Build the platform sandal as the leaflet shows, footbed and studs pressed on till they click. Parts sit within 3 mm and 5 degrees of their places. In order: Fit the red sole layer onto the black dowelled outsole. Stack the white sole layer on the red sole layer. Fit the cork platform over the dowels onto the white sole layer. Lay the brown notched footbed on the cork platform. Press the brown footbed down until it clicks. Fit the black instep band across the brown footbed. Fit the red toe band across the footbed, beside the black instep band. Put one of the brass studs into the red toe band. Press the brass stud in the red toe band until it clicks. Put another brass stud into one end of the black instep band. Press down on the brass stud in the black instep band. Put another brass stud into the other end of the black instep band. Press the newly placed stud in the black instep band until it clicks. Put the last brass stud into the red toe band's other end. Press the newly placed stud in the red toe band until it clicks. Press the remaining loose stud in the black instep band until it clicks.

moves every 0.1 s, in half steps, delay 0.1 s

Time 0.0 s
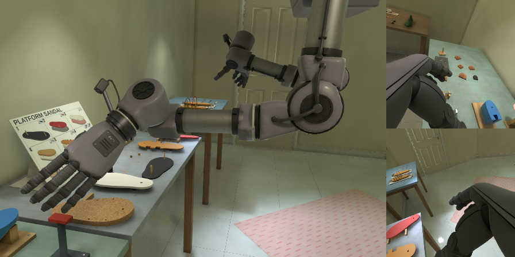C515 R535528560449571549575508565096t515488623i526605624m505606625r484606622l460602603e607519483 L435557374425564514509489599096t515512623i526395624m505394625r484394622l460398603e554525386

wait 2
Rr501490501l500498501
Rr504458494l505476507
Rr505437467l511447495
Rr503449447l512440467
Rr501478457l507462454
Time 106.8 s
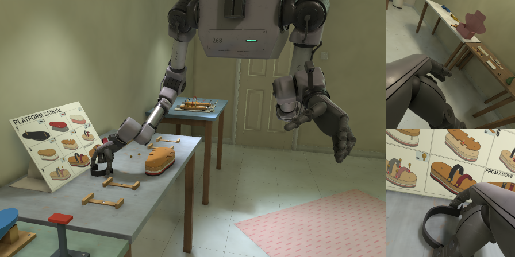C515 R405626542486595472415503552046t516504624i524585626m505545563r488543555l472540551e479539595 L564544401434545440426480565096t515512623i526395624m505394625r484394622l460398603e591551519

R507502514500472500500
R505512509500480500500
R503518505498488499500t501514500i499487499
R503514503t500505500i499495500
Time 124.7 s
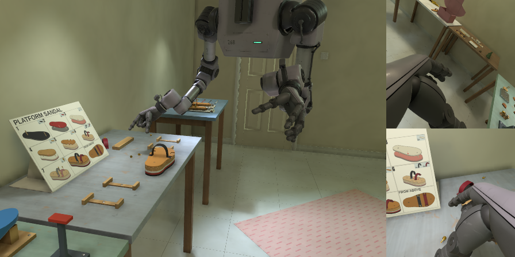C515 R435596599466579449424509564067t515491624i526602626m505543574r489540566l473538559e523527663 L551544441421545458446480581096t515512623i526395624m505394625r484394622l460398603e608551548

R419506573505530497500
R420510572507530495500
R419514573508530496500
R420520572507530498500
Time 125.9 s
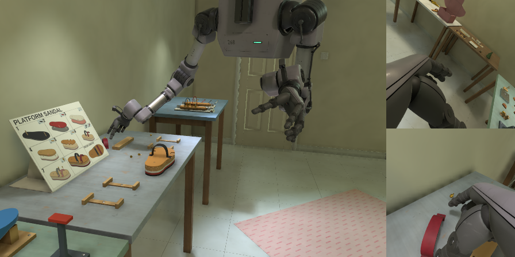C515 R390617640453586482472504596067t515491624i526602626m505543574r489540566l473538559e489536647 L551544441421545458445480581096t515512623i526395624m505394625r484394622l460398603e608551548

R493516496
hold
hold
hold
hold
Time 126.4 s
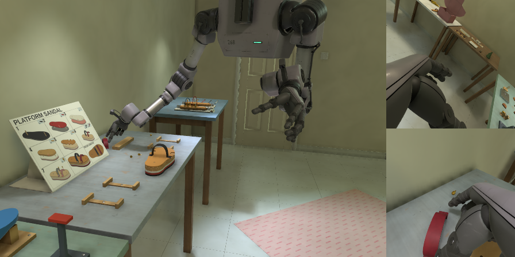C515 R388620639453586483473504596067t515491624i526602626m505543574r489540566l473538559e488539641 L551544441421545458445480581096t515512623i526395624m505394625r484394622l460398603e608551548

hold
hold
R498500499
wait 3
R491516498
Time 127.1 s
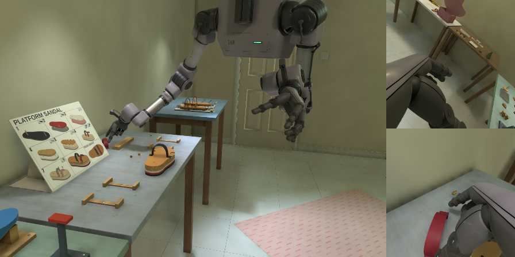C515 R388620639453586483473504596067t515491624i526602626m505543574r489540566l473538559e487539640 L551544441421545458445480581096t515512623i526395624m505394625r484394622l460398603e608551548

R484532494498498499500
R484536492
R487530494
R491518498
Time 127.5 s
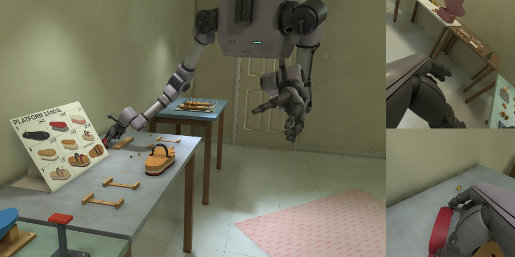C515 R385626638453587482472505596067t515491624i526602626m505543574r489540566l473538559e485542634 L551544441421545458445480581096t515512623i526395624m505394625r484394622l460398603e608551548

hold
hold
Rt500503501
Rt500506500i500497500
Ri500497500
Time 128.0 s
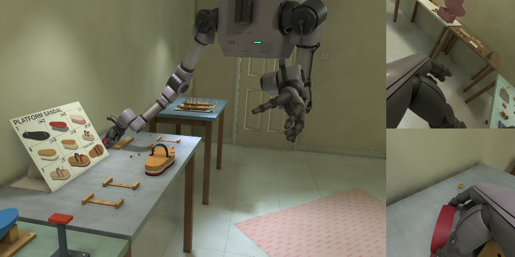C515 R385628638453587482472504596066t515491624i526602626m505543574r489540566l473538559e483543630 L551544441421545458445480581096t515512623i526395624m505394625r484394622l460398603e608551548

Rt500504500i500498500
Rt500501500i501504499
Rt500508502i500499500m500500499r500500499l500500499
Rt500515502i499491501m500500497r500500497l500500497
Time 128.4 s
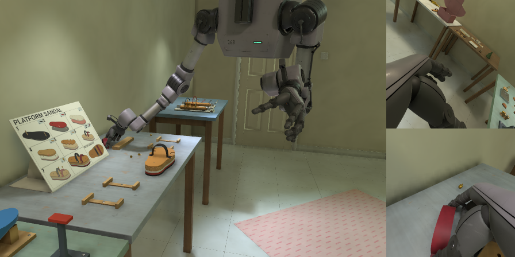C515 R385628638453587482472504596060t515495624i525597627m505543574r489540566l473538559e483543630 L551544441421545458445480581096t515512623i526395624m505394625r484394622l460398603e608551548

Rt500518501i499485502
R500498500m500500497r500500497
R500482500t501517501i499486502m500500497r500500497l500500498
R500466500i499485502m500500497l500500498
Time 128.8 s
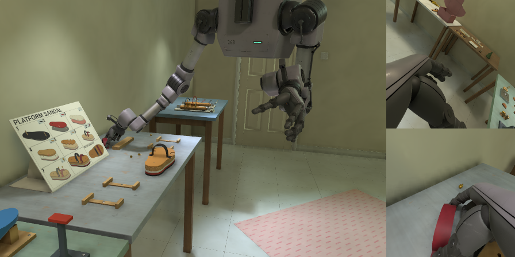C515 R385628638453587482472504596056t514500625i525597627m505543571r489540563l473538556e483543630 L551544441421545458445480581096t515512623i526395624m505394625r484394622l460398603e608551548

R499460502i499484502m500500497r500500497l500500498
R499462502t503517501m500500497l500501498
R500476500m500500497r500501497l500501498
R500492500
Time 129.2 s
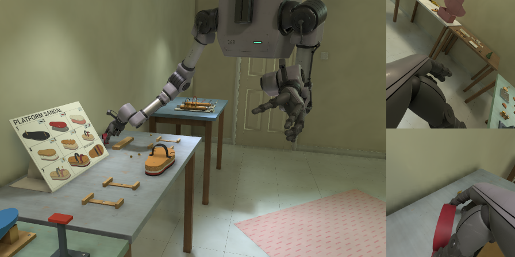C515 R385620638453587482472504596056t514500625i525597627m505543567r489540559l473538554e485540638 L551544441421545458445480581096t515512623i526395624m505394625r484394622l460398603e608551548

R501500498m500501497r500501498l500501498
hold
R504500498
R519498490501494498500m500501499r500501499l500501499
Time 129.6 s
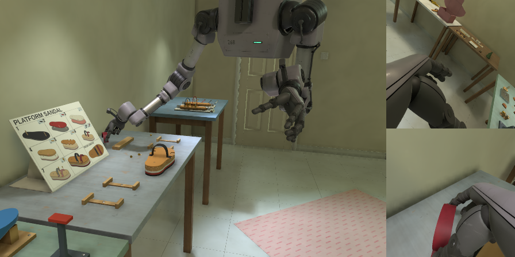C515 R385619638453587482472504596056t514500625i525597627m505544564r488541557l472539552e485539639 L551544441421545458445480581096t515512623i526395624m505394625r484394622l460398603e608551548

R537496476501486498500
R562492463503478497500
R581490452503474497500
R588490446503470497500
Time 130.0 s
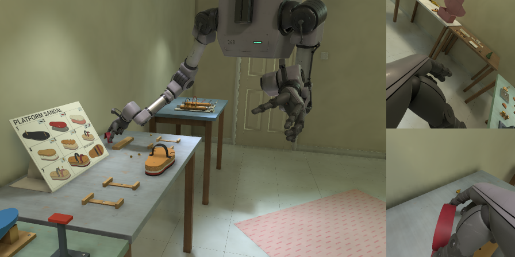C515 R392618633456587479463503593056t514499625i525597627m505545563r488542556l472540551e491538644 L551544441421545458445480581096t515512623i526395624m505394625r484394622l460398603e608551548

R590490444503468497500
R590490444503468497500
R590490444503468497500
R591488443503468497500
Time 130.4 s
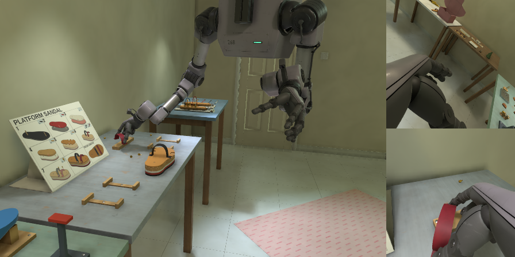C515 R411616621463589473444502583057t514499625i525597627m505545563r488542556l472540551e504536653 L551544441421545458445480581096t515512623i526395624m505394625r484394622l460398603e608551548

R590488444503468497500
R590490444501468496500
R590490444501468496500
R592490441503468497500t503517501r500501500
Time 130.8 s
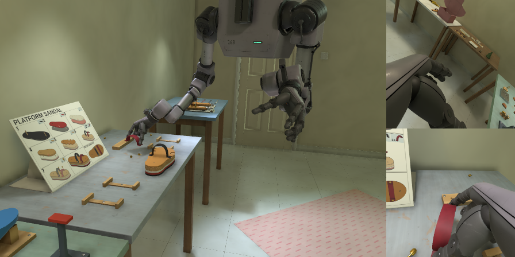C515 R431613609472591468427502568057t514499625i525597627m505545563r488542556l472540551e519535655 L551544441421545458445480581096t515512623i526395624m505394625r484394622l460398603e608551548

R592490441503468497500
R589490441503468497500
R587490445503468497500
R586492446501468496500
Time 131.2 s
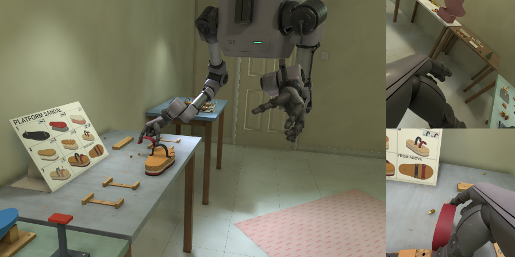C515 R451611596482592465413502550057t515499625i525597627m505545563r488543556l472540551e537535651 L551544441421545458445480581096t515512623i526395624m505394625r484394622l460398603e608551548

R579498451501472496500
R556514463500480497500
R529528480500490497500
R507522495
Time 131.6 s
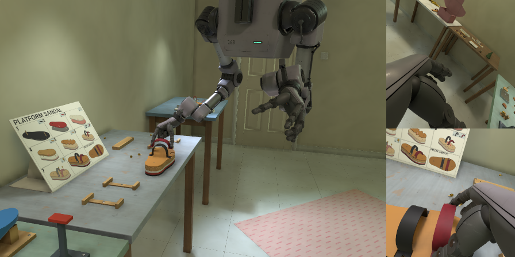C515 R467611586491593464405503532057t515499625i525597627m505545563r488543556l472540551e553534643 L551544441421545458445480581096t515512623i526395624m505394625r484394622l460398603e608551548

hold
hold
hold
R498506499499498502500
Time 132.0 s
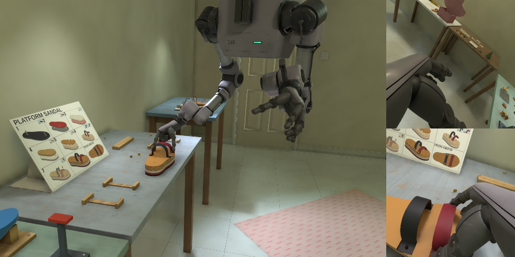C515 R468614586492593464405504531057t515499625i525597627m505545563r488543556l472540551e553535642 L551544441421545458445480581096t515512623i526395624m505394625r484394622l460398603e608551548

R498510499
R498512499
R498508499
R500506497
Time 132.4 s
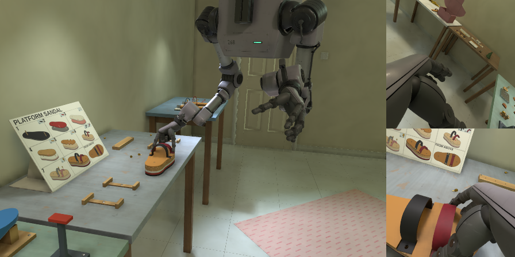C515 R468615585492593463405504530057t515499625i525597627m505545563r488543556l472540551e552535642 L551544441421545458445480581096t515512623i526395624m505394625r484394622l460398603e608551548

R500504497
R501504498497500500500
R500506500493500502500
R500506503489500504500
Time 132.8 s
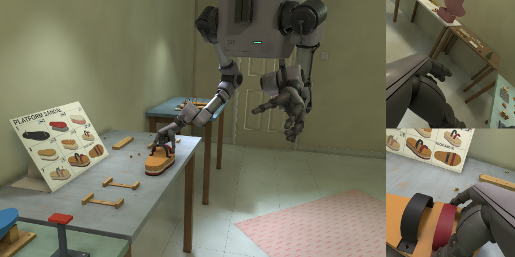C515 R468617585492592463405504530057t515500625i525597627m505545563r488543556l472540551e552536641 L551544441421545458445480581096t515512623i526395624m505394625r484394622l460398603e608551548

R500506503487500503500
R499506504486500501500
R502506504486500501500
R500504503492498501500t501517501i499485502
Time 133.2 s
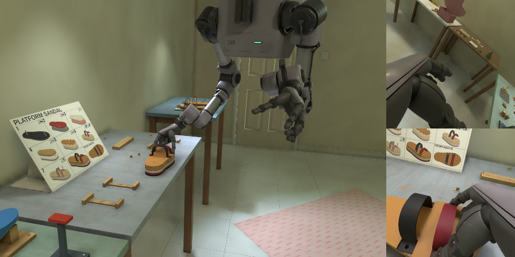C515 R467618585490589455405504530057t515499625i525596627m505545563r488543556l472540551e550534645 L551544441421545458445480581096t515512623i526395624m505394625r484394622l460398603e608551548

hold
hold
R502502501500500500500
hold
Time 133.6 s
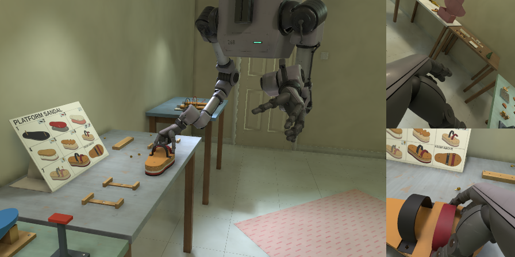C515 R467618586490587451404505529057t515499625i525596627m505545563r488543556l472540551e548533647 L551544441421545458445480581096t515512623i526395624m505394625r484394622l460398603e608551548

hold
Rt500513501i499489502
Rt500504501i500496501
Rt500499500i500501500
hold
Rt500499500
Rt500498500i500502499
Rt500497500i500504499
Rt500498500
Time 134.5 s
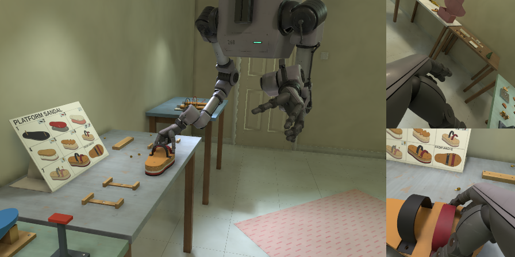C515 R467618586490586451404505529058t515498625i525596627m505545563r488543556l472540551e548533648 L551544441421545458445480581096t515512623i526395624m505394625r484394622l460398603e608551548

R503500500i501507498
R501484498
R500466500i500507498
R500458500
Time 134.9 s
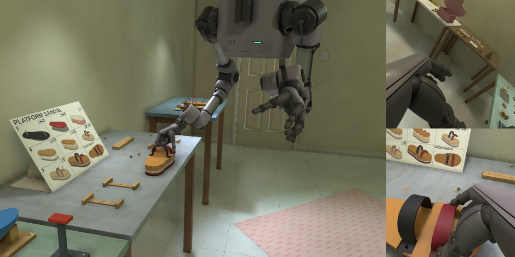C515 R468616586490587451404505529060t515496625i525596627m505545563r488543556l472540551e549533648 L551544441421545458445480581096t515512623i526395624m505394625r484394622l460398603e608551548

R500462500i501508498
R498476499
hold
Rt500497499i500499500m500499505r500498504l500498504
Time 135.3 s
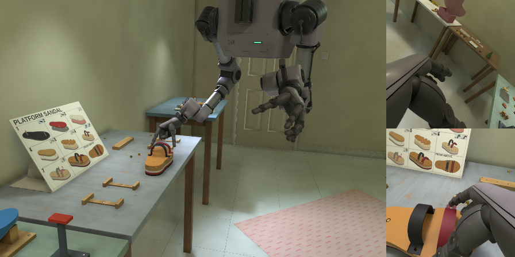C515 R468609586490587451404505529064t515496625i526604625m505545563r488543556l472540551e551530649 L551544441421545458445480581096t515512623i526395624m505394625r484394622l460398603e608551548

Rt501496499i500497501m500498507r500499505l500499504
Rm500498507r500499505l500499504
R497506500500498503500t500497499m500500506r500499505l500499505
R492518504501494506500m500500505r500499504
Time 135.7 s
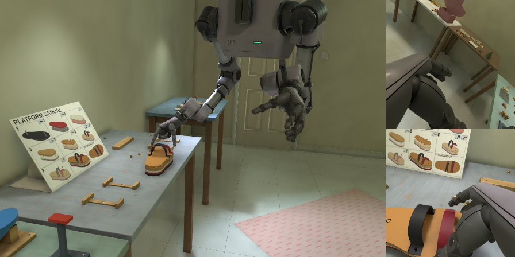C515 R468609586490587451404505529065t515492624i526602626m505543569r488542561l473539555e551530649 L551544441421545458445480581096t515512623i526395624m505394625r484394622l460398603e608551548

R491530505502492507500i500501500r500499504l500499503
R492534506501492506500
R495528503l500500501
R497516503
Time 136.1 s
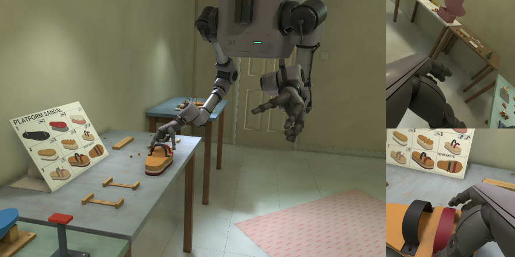C515 R466613586488587452403501525067t515491624i526602626m505543574r489540565l473538559e546531651 L551544441421545458445480581096t515512623i526395624m505394625r484394622l460398603e608551548

hold
hold
hold
R494500501
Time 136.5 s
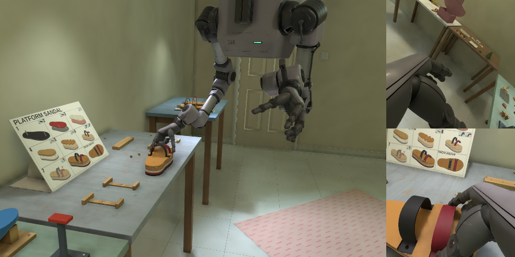C515 R466616587488586451403500524067t515491624i525601626m505543574r489540566l473538559e545532651 L551544441421545458445480581096t515512623i526395624m505394625r484394622l460398603e608551548

R489500501502500501500
R487500500
R490500500
R494500501
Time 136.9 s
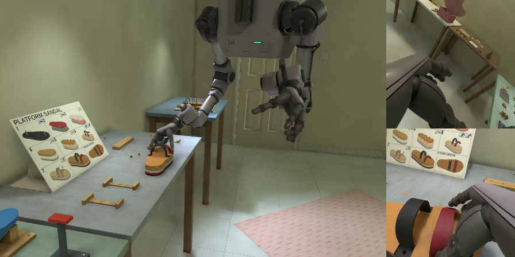C515 R464616587488587452403500524067t515491624i525601626m505543574r489540566l473538559e544533651 L551544441421545458445480581096t515512623i526395624m505394625r484394622l460398603e608551548

R496500502
R497500500
hold
hold
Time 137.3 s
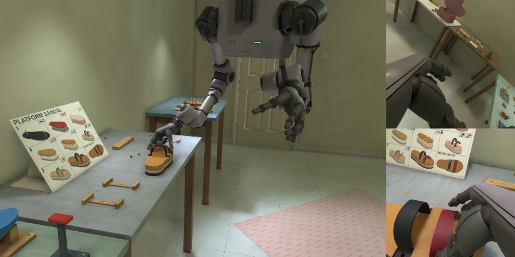C515 R463616587488587452403500524067t515490624i525601626m505543574r489540566l473538559e543533651 L551544441421545458445480581096t515512623i526395624m505394625r484394622l460398603e608551548

hold
R504496501
R508492499
R508480499
R503468500
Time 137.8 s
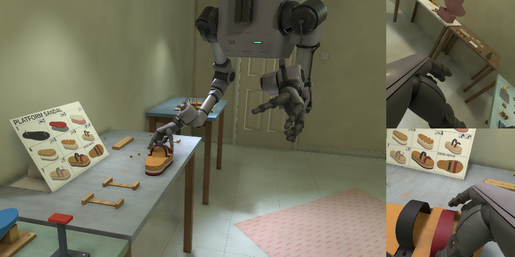C515 R464615587488587452403500524067t515490624i525601626m505543574r489540566l473538559e544532652 L551544441421545458445480581096t515512623i526395624m505394625r484394622l460398603e608551548

R500464500
R500468500
R500480500
R500492500
